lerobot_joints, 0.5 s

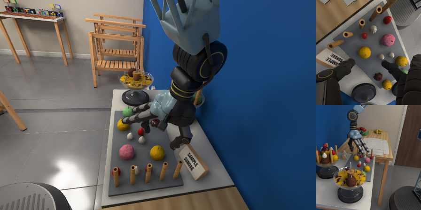R joints 36 51 28 98 -22 45 -125, 701 -159 107, -10 13 -99, -58 80 16, 76, tips 0 -50 176, 30 122 160, 0 49 178, -30 124 157. Torso joints 561. Camera 508 -415 462, 44 68 -59, 88 -46 12
{"j1.pos": 36.1, "j2.pos": 50.5, "j3.pos": 27.8, "j4.pos": 97.8, "j5.pos": -22.2, "j6.pos": 45.1, "j7.pos": -125.1, "grip.pos": 50, "thumb_x.pos": 0.0, "thumb_y.pos": -50.4, "thumb_z.pos": 175.6, "index_x.pos": 30.3, "index_y.pos": 121.8, "index_z.pos": 159.6, "middle_x.pos": 0.0, "middle_y.pos": 48.5, "middle_z.pos": 177.8, "ring_x.pos": -30.3, "ring_y.pos": 124.5, "ring_z.pos": 157.1, "t1.pos": 561.1}

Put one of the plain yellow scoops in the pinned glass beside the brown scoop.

{"j1.pos": 36.4, "j2.pos": 51.5, "j3.pos": 27.1, "j4.pos": 98.0, "j5.pos": -23.0, "j6.pos": 43.8, "j7.pos": -125.3, "grip.pos": 50, "thumb_x.pos": 0.0, "thumb_y.pos": -50.8, "thumb_z.pos": 175.7, "index_x.pos": 30.3, "index_y.pos": 126.1, "index_z.pos": 155.4, "middle_x.pos": 0.0, "middle_y.pos": 48.3, "middle_z.pos": 177.9, "ring_x.pos": -30.3, "ring_y.pos": 124.9, "ring_z.pos": 157.4, "t1.pos": 561.2}
